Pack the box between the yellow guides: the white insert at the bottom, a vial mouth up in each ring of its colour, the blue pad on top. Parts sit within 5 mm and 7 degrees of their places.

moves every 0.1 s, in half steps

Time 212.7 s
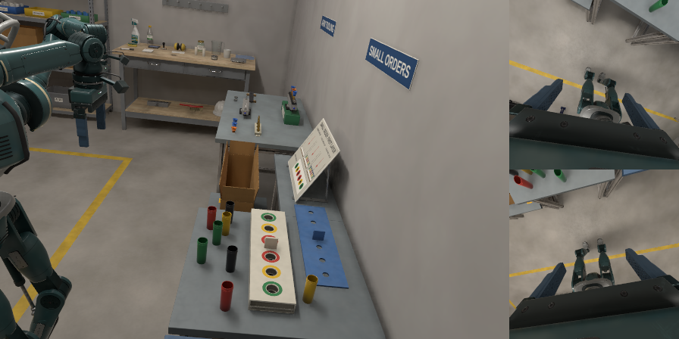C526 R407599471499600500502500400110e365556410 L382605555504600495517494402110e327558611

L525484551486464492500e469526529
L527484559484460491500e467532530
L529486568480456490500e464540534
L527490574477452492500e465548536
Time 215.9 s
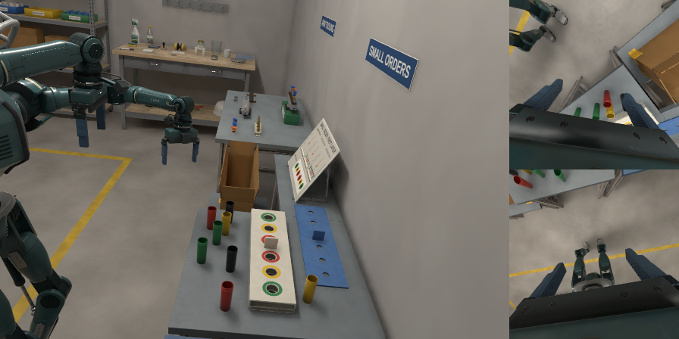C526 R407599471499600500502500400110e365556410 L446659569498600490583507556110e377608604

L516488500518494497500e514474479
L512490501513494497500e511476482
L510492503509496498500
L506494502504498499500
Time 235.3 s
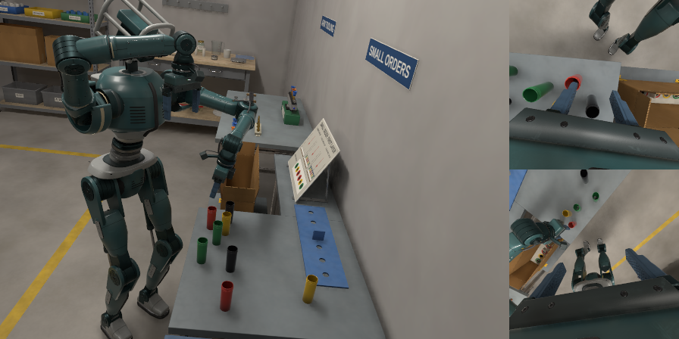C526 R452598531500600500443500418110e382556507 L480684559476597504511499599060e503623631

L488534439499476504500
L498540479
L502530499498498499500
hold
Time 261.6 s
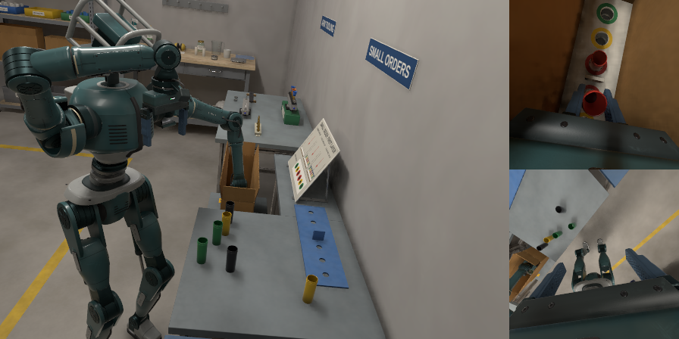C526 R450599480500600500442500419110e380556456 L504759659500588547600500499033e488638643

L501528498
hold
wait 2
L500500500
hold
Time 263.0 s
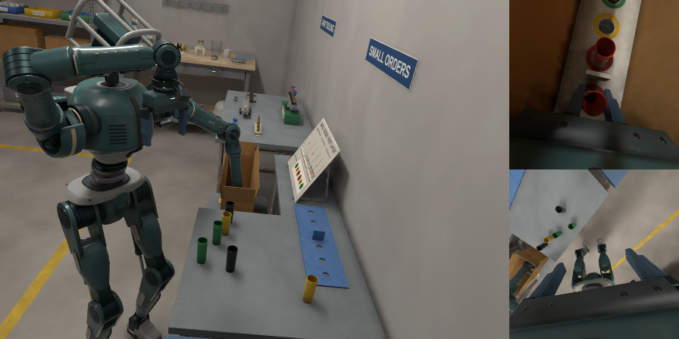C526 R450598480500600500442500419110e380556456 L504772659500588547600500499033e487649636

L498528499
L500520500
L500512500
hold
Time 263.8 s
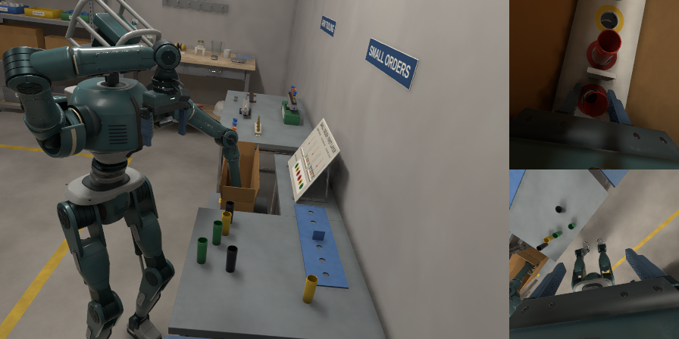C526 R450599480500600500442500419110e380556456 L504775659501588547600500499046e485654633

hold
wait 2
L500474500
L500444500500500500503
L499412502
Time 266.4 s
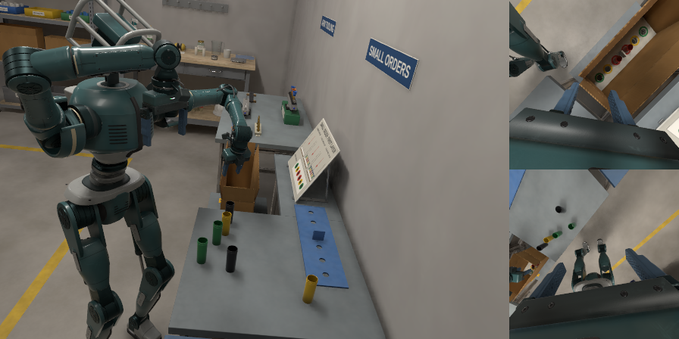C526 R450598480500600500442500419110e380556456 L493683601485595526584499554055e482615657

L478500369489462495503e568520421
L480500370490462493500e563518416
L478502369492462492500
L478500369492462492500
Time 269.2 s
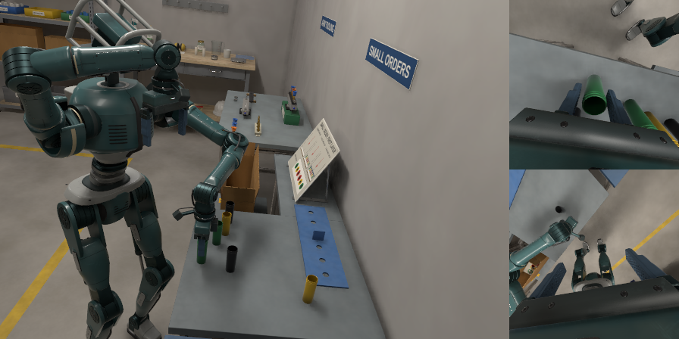C526 R450599480500600500442500419110e380556456 L477705501500600500500500600046e496636572

hold
L500500500500500500460
L500500500500500500460
L500500500500500500460
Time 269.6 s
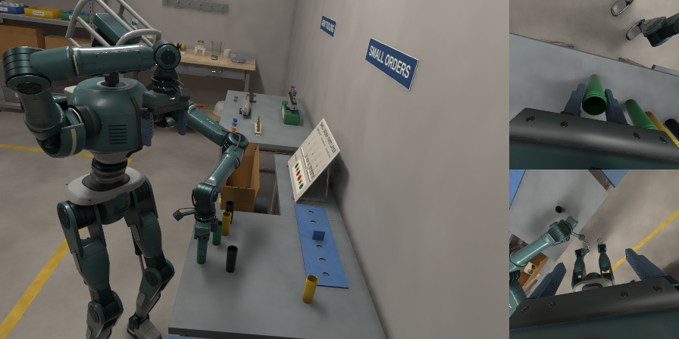C526 R450599480500600500442500419110e380556456 L478705501500600500501500600033e496636572

L500500500500500500464
hold
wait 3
L500476500
L500448500
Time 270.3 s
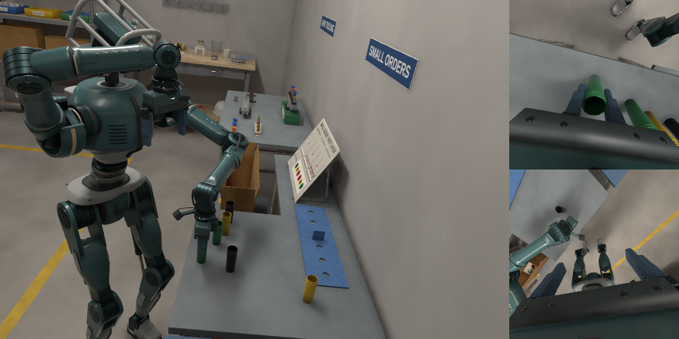C526 R450599480500600500442500419110e380556456 L477703501500600500501500600033e496636572

L499420502
L500402508500496500500
L505400528500488500500
L510410553500480500500
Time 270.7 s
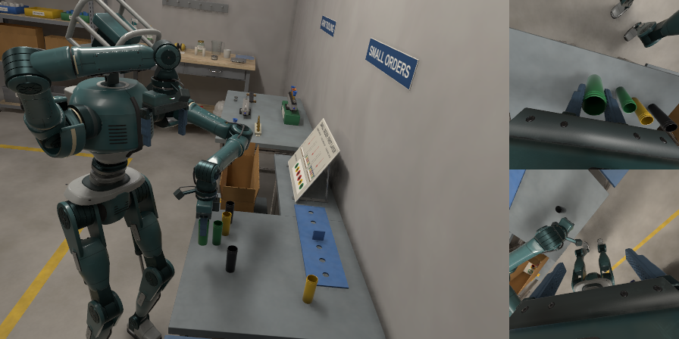C526 R450599480500600501442500419110e380556456 L478684503500600500496500600033e500627575

L518436584500470500500
L526466607502460501500
L529488620501454502500
L528498624501452502500
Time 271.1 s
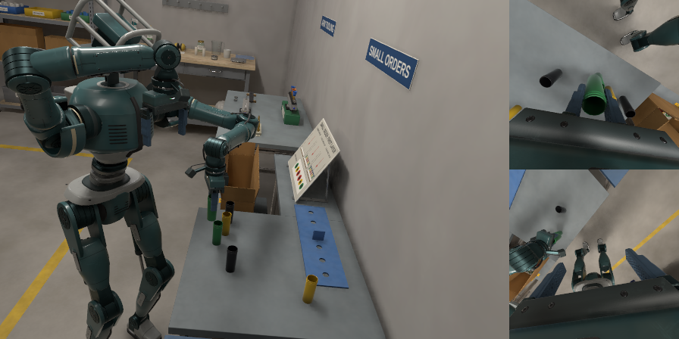C526 R450599480500600501442500419110e380556456 L482674521501600500474501596032e505623596

L527502626502452501500e497490632
L528504624502452501500e484488633
L528504624502452501500e471486635
L528502624500452500500
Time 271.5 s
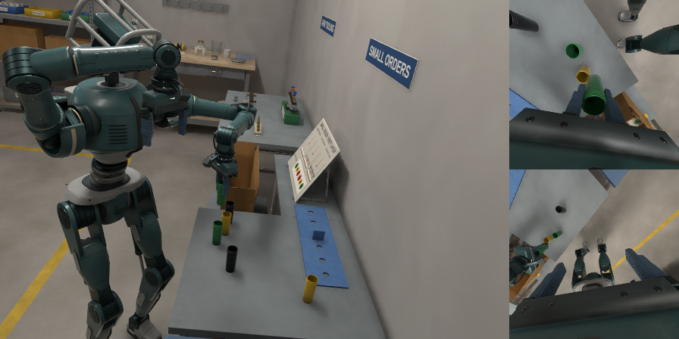C526 R450598480500600501442500419110e380556456 L489674551500600500438500579032e502621625

L528502624500452500500
L528502624502452501500
L528502624501452502500
L528500624500452500500
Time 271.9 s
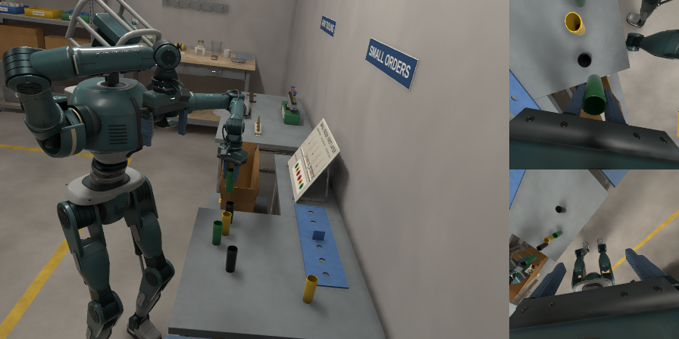C526 R450599480500600501442500419110e380556456 L494674574500600500417500555032e487615652

L528500622500452500500
L526500622500454500500
L528500618500454500500e407470557
L525500611502458501500
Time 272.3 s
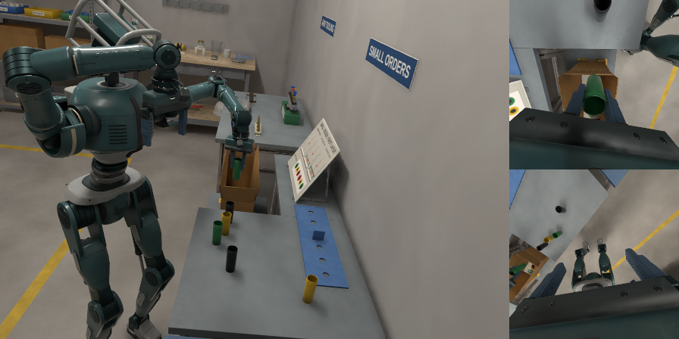C526 R450598480500600501442500419110e380556456 L501674604500600500402500518032e465607669

L520500586500468500500
L513500558500478500500
L507500527502488501500
L502500509
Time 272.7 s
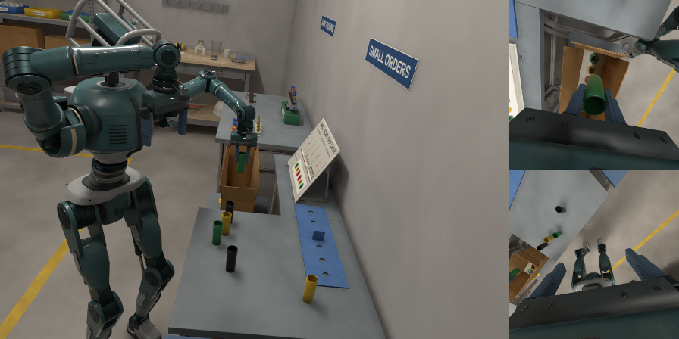C526 R450598480500600500442500419110e380556456 L504674617500600500400500501032e456604673

hold
hold
L500526500
L500556500
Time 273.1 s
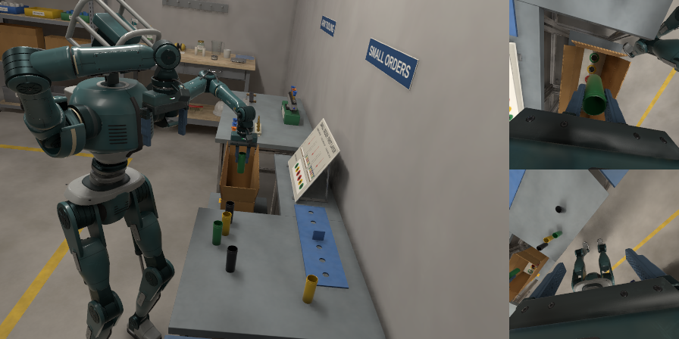C526 R450598480500600500442500419110e380556456 L504675618500600500400500500032e457604673

L500588500
L502610501
L502620501
L502622499
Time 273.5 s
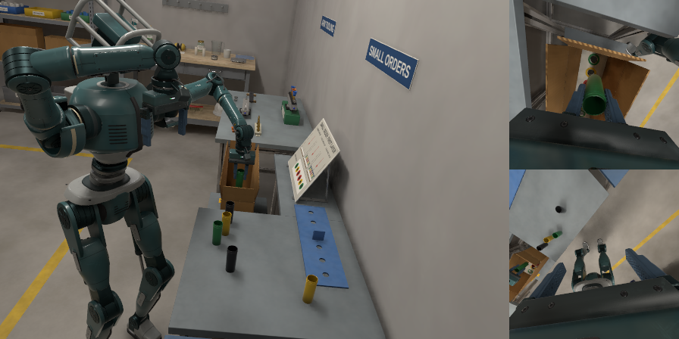C526 R450598480500600500442500419110e380556456 L504698618500600501400500500032e465606670

L501622498
L501620498
L502620499
L502622501
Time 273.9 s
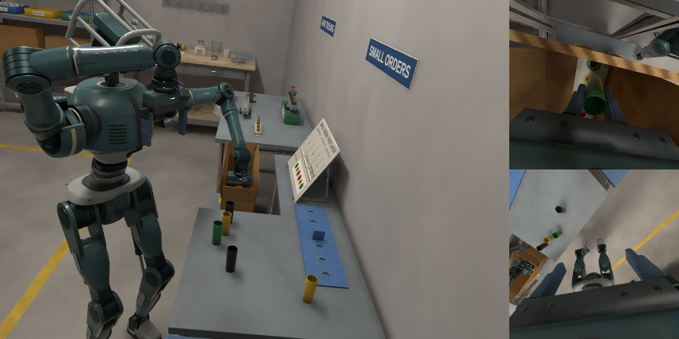C526 R450598480500600500442500419110e380556456 L504725618500600501400500501032e477616661

L500622500e550560445
L501618498
L505608497499498498500
L500600500
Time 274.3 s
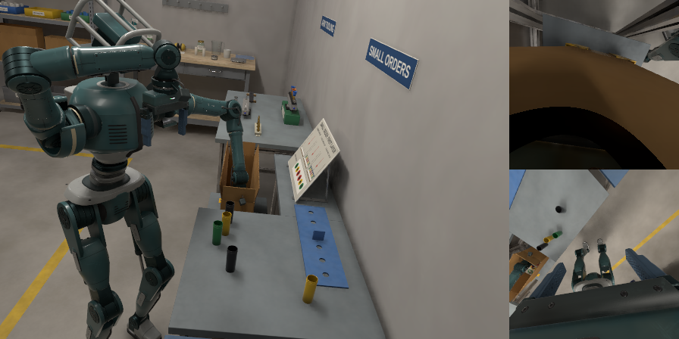C526 R450599480500600500442500419110e380556456 L504751618500600500400500500032e486630649

L500576500
L500554500
L500528500
hold
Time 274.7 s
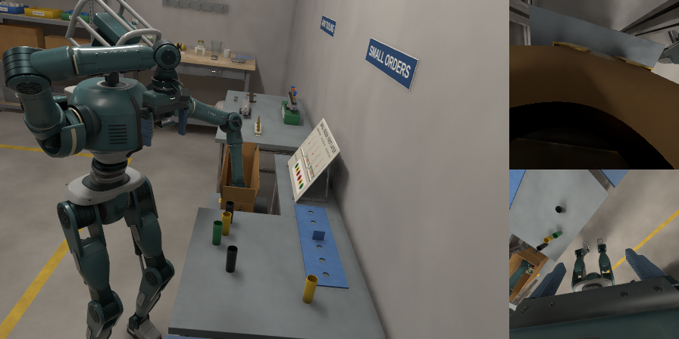C526 R450599480500600500442500419110e380556456 L504764618500600500400500500032e488639642

hold
hold
hold
L502510501
L502518499
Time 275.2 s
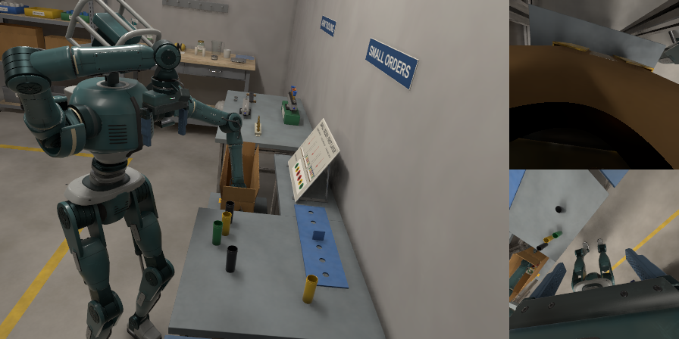C526 R450598480500600500442500419110e380556456 L504764618501600500400501500032e488640642

L502520499e507514481
L502520501
L501522498
L500528500
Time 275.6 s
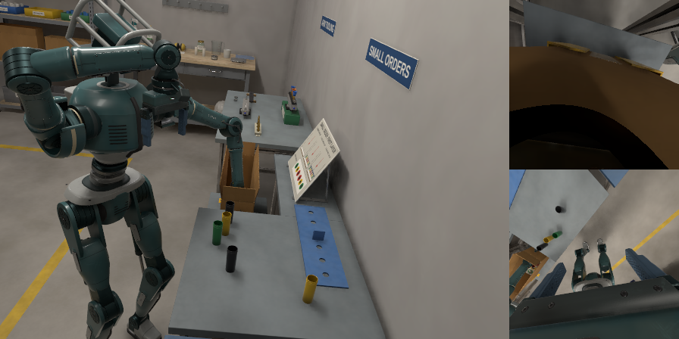C526 R450598480500600500442500419110e380556456 L504769618500600500400500500032e489643638

L500532500
L500532500
L499524502
L500516500
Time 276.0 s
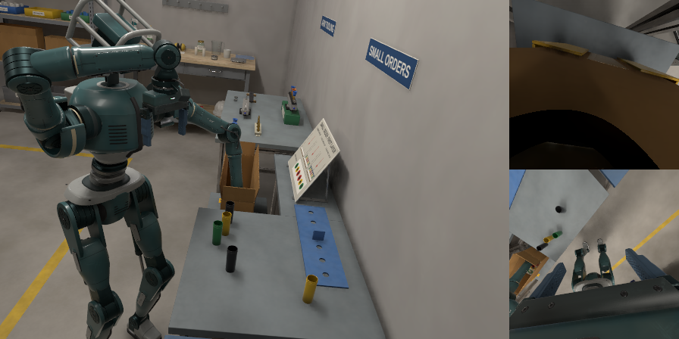C526 R450598480500600500442500419110e380556456 L504775618500600500400500500032e488649635

L500508500
hold
hold
L502502501500500500513
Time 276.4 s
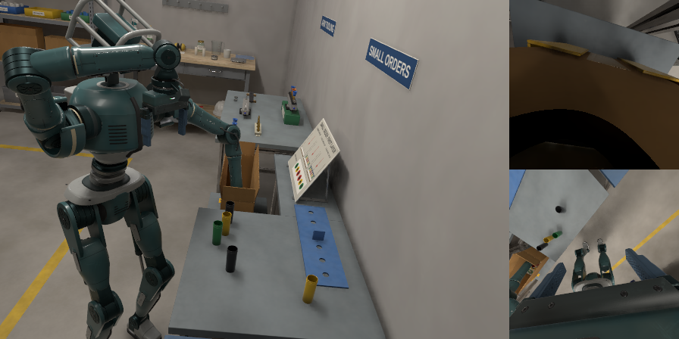C526 R450598480500600500442500419110e380556456 L504776618500600500400500500032e487650634

hold
L500500500
hold
hold
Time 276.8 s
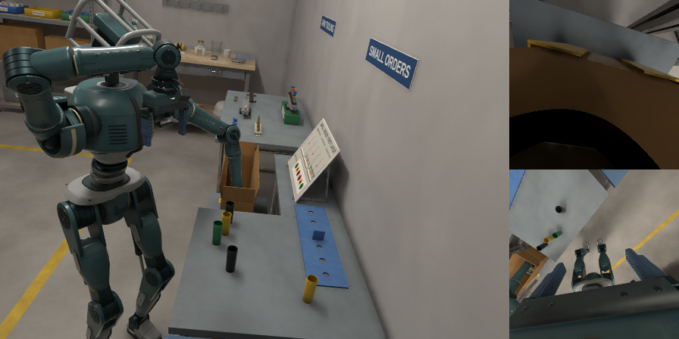C526 R450598480500600500442500419110e380556456 L504776618500600500400500500045e487650634

hold
L500476500
L500448500500500500503
L499416502
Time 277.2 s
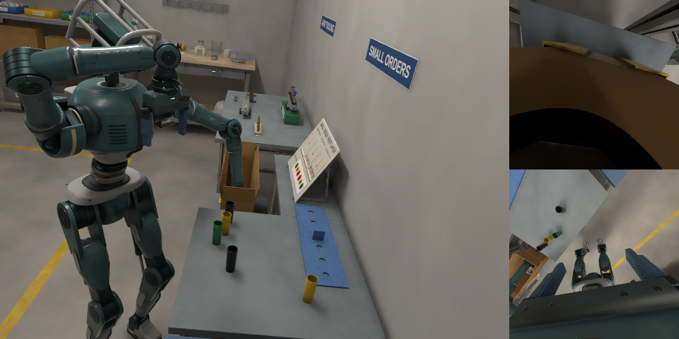C526 R450599480500600500442500419110e380556456 L504771618501600500400501500045e488645637

L499394502
L500380500
L498376499
L498374499
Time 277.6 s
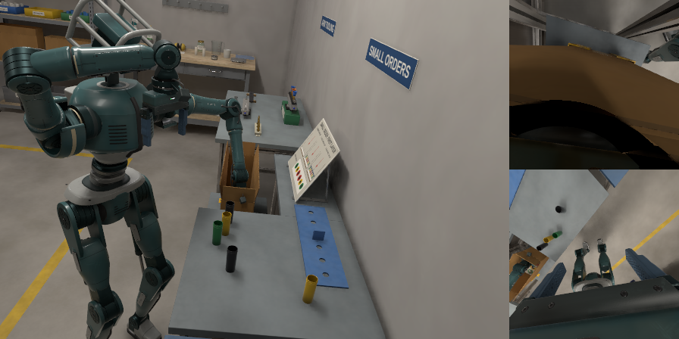C526 R450599480500600500442500419110e380556456 L504743618501600500400501500048e485627652

L498374499
L498376501499502502503
L498376501
L498374499
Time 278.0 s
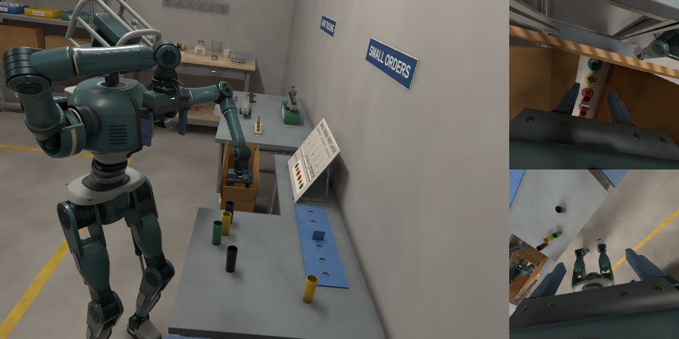C526 R450599480500600500442500419110e380556456 L504716618501600500400501500051e474613664

L498376499e442466538
L498376493501506502500e443478534
L496382484499518502500
L494406463500540500503
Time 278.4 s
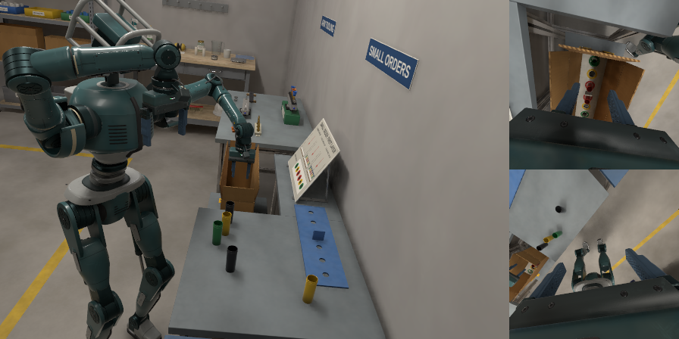C526 R450599480500600500442500419110e380556456 L504692616501600500400501506051e462607671

L490434439502562501500
L490466425501574502500
L490490423501578502500
L490500423500578500500
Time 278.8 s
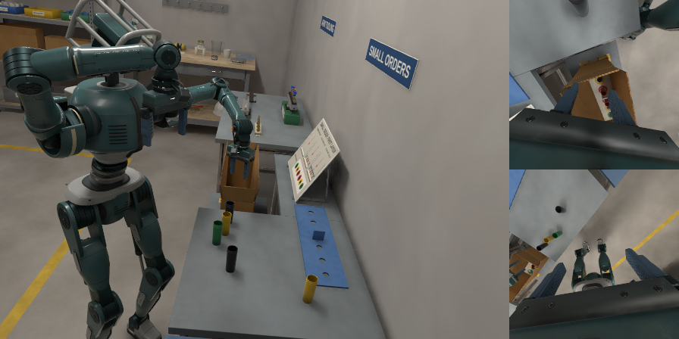C526 R450599480500600500442500419110e380556456 L502683599500600501420500560054e470610667

L490500423500576500500
L490500425500576500500
L490500423500578500503
L490500425500578500500
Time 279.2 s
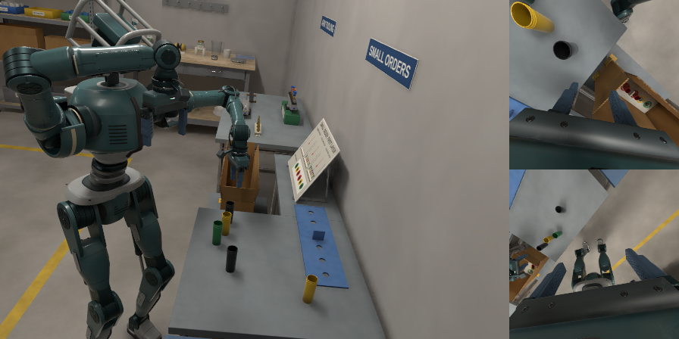C526 R450598480500600500442500419110e380556456 L500684583500600500467500594057e483615657

L490500425500576500500e554514438
L490500425500576500500e551510437
L492498423500576500500
L490500425500576500500
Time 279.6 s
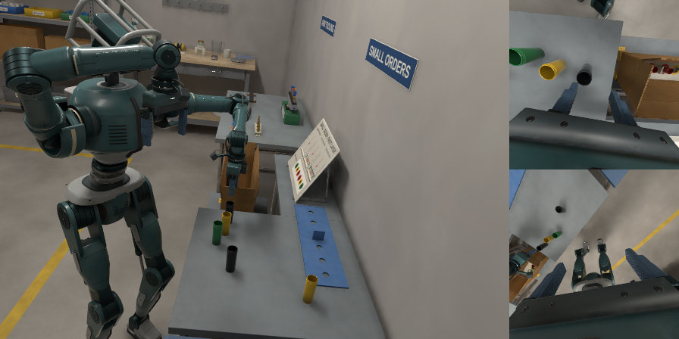C526 R450598480500600500442500419110e380556456 L498684566500600500523500597057e494618642

L490500425500576500500
L490500423500576500500
L490500425500576500503
L491510429498572499500
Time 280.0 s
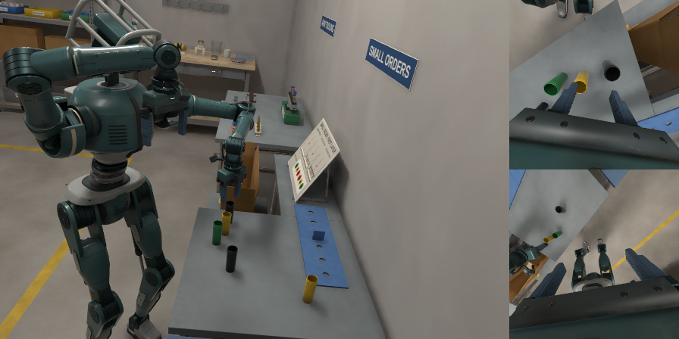C526 R450598480500600500442500419110e380556456 L495684550500600501573500569060e501621626

L492522438498562499500
L496536463500538500500
L499540487501514498500
L501526498
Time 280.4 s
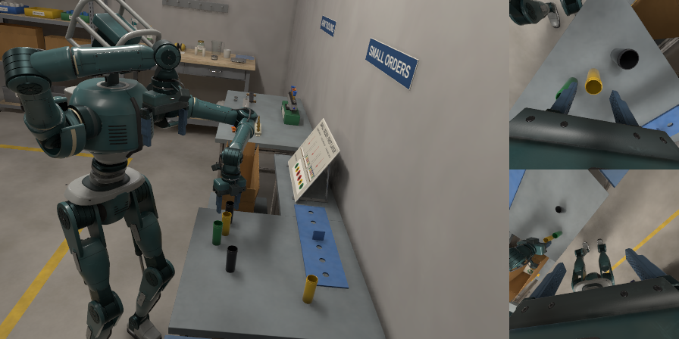C526 R450599480500600500442500419110e380556456 L495691543500600501587499550060e503625617

L500510500498500499500
hold
hold
L500514500
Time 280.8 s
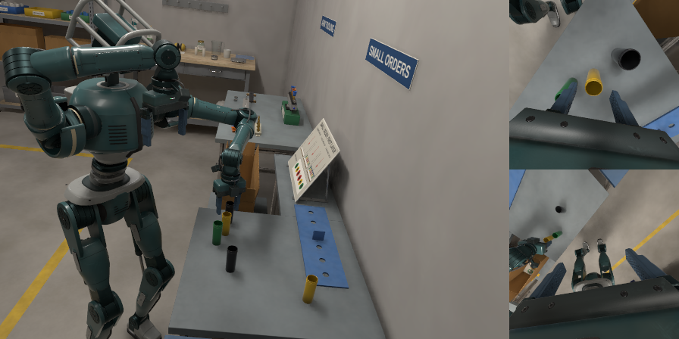C526 R450598480500600500442500419110e380556456 L495692543500600500587500550060e503625617

L500530500
L500544500e498512491
L501550498500500500485
L501544498
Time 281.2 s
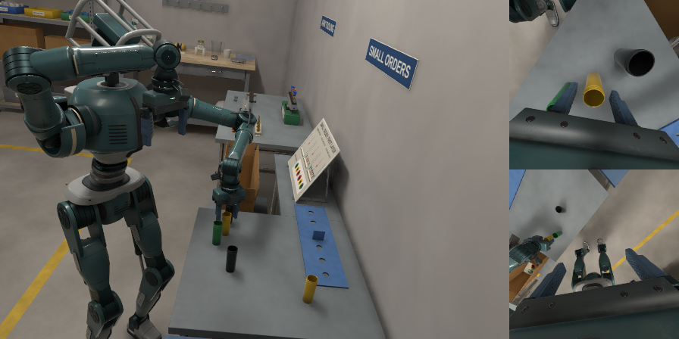C526 R450598480500600500442500419110e380556456 L495702543500600500587500550054e503628616

L500532500
L500516500
hold
hold
L500500500500500500460
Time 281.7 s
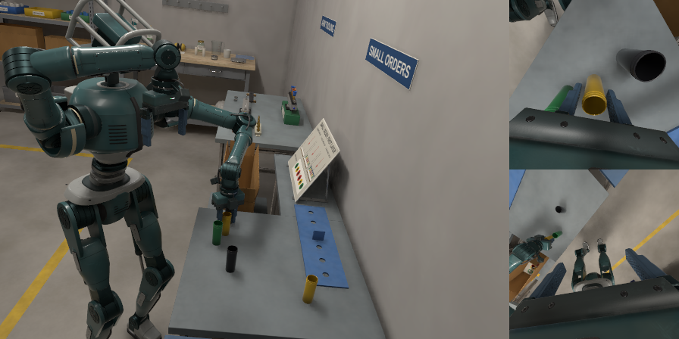C526 R450599480500600500442500419110e380556456 L494705543500600500587500549045e503630615

L500500500500500500460
L500500500500500500460
L500500500500500500466
hold
hold
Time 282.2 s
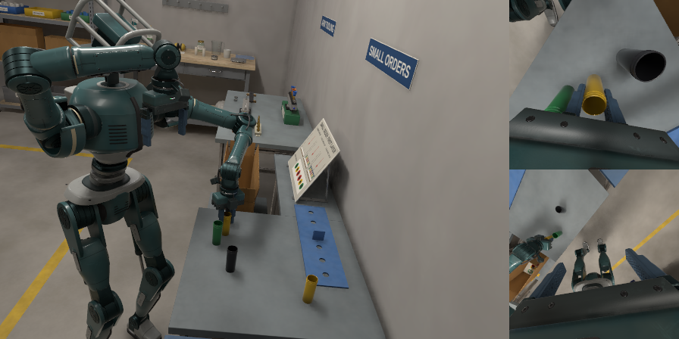C526 R450598480500600500442500419110e380556456 L494705543500600500587500549033e503630615

L500474500
L499446502
L499420502
L500404508
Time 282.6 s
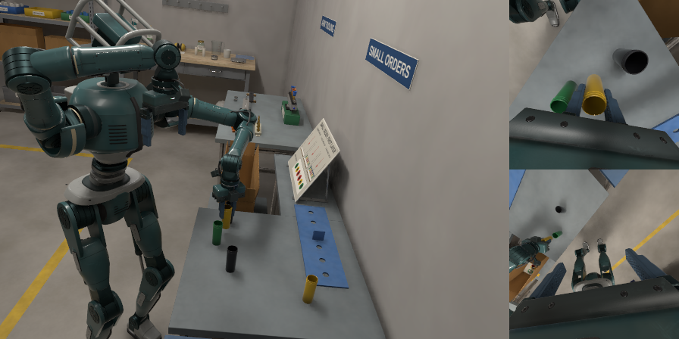C526 R450599480500600500442500419110e380556456 L494697543500600500587500550033e503626617

L504400530502504501500
L505410555502510501500
L509438588500514500500
L513468611500518500500
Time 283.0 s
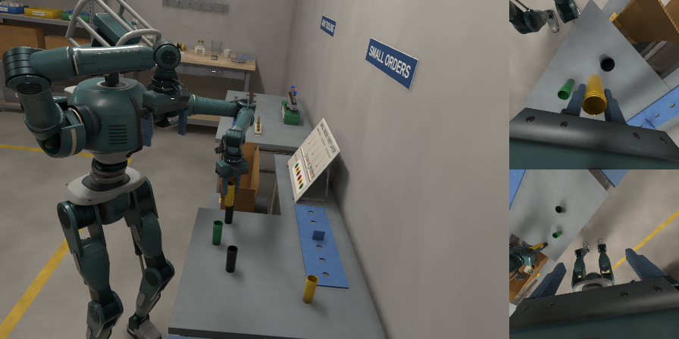C526 R450599480500600501442500419110e380556456 L495677551501600500589500545033e501618629

L513488624501520502500
L513498626502520501500
L513502626502520501500
L513502626502520501500
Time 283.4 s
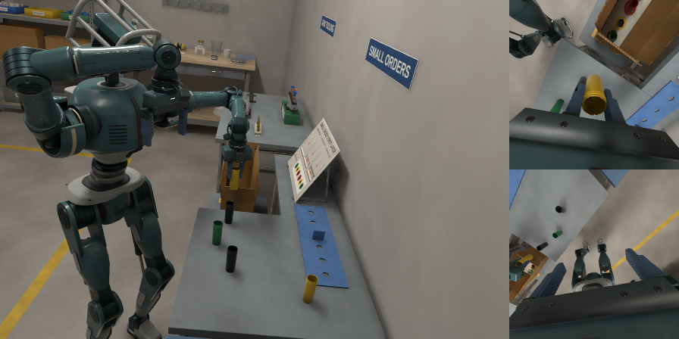C526 R450599480500600501442500419110e380556456 L499674581500600500595500530033e484613655

L515502627500520500500
L515502625500520500500e394478574
L515500627500522500500e395484558
L513500624502522501500e400484547
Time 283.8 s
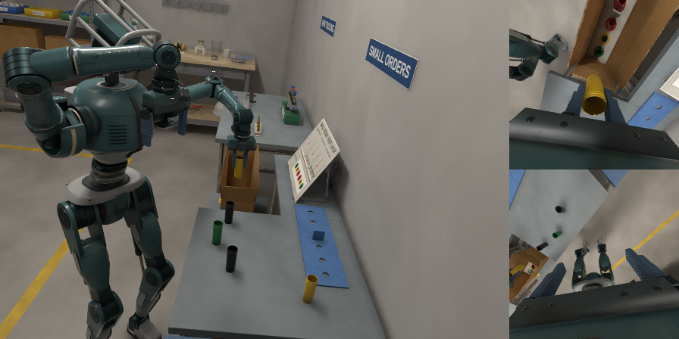C526 R450599480500600501442500419110e380556456 L502674609500600499599500515033e461609671

L514500622502520501500e412486534
L512500613502518501500
L509500588501514498500
L506502560501510498500
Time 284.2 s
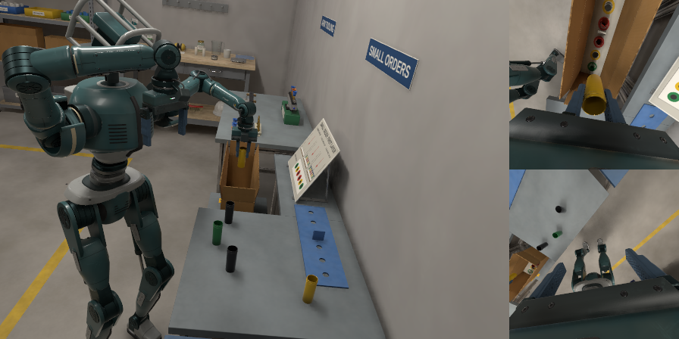C526 R450599480500600500442500419110e380556456 L504674632500600500600500502033e445606677

L505500528502506501500
hold
hold
L500500500
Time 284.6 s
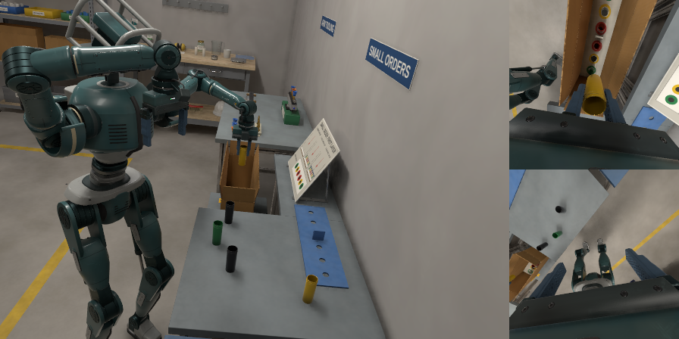C526 R450599480500600500442500419110e380556456 L505674636500600500600500500033e444605677

L500504500
L501526498
L502554499
L502586499e524504496
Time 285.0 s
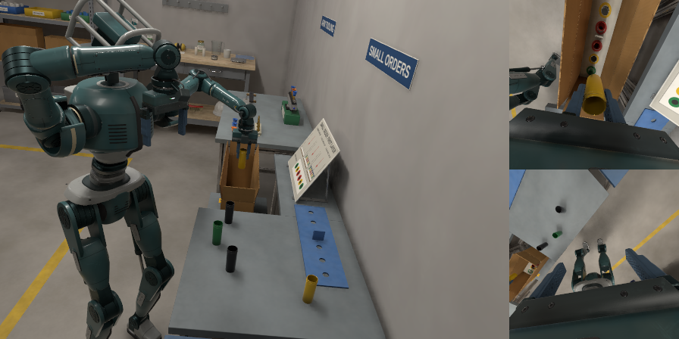C526 R450598480500600500442500419110e380556456 L505678636500600500600500500033e445605677

L502610499e538510492
L502620499e549514487
L501622498e557518483
L501622498
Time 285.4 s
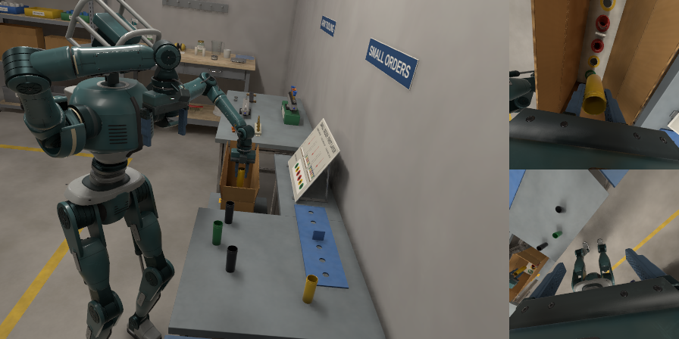C526 R450599480500600500442500419110e380556456 L505705636499600501600501500033e456608674

L502622499
L502622501
L502620501
L501620498
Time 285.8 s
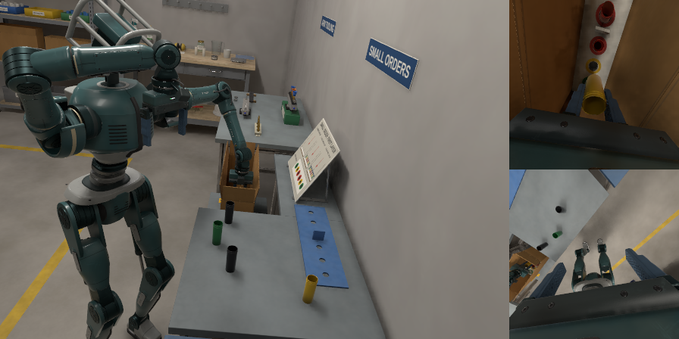C526 R450598480500600500442500419110e380556456 L505732636499600501600501500033e474615664

L501620498e569566432
L501612498
L498600499
L501576498499498498500
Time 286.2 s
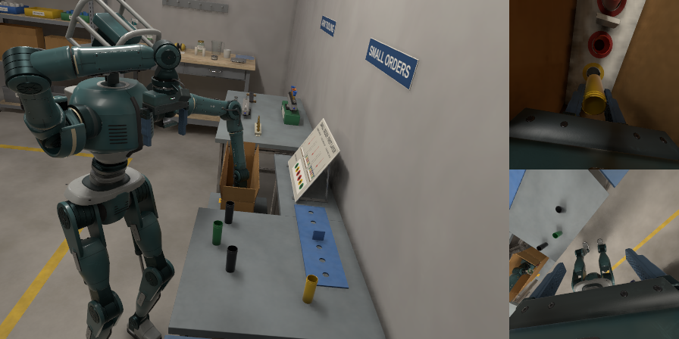C526 R450598480500600500442500419110e380556456 L505754636499600500600501499033e486630649

L500554500
L502528501
hold
hold
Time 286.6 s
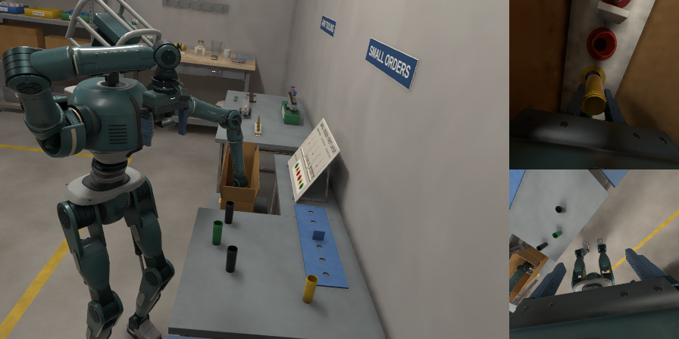C526 R450598480500600500442500419110e380556456 L505764636500600500600500500033e487636645

hold
hold
L498508501
L494518500
L494520500
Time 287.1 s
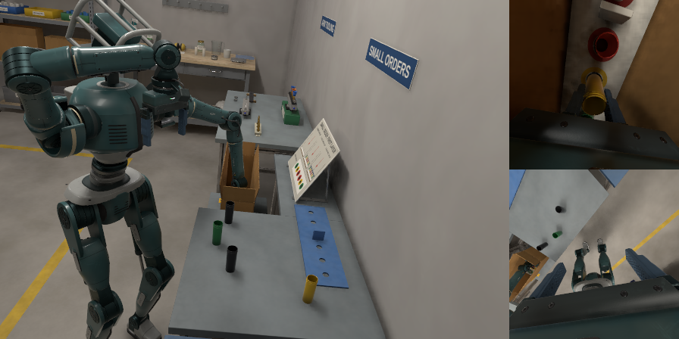C526 R450598480500600500442500419110e380556456 L504766636500600500600500500033e487638644

L500520500
L500522500
L500528500
L502532501
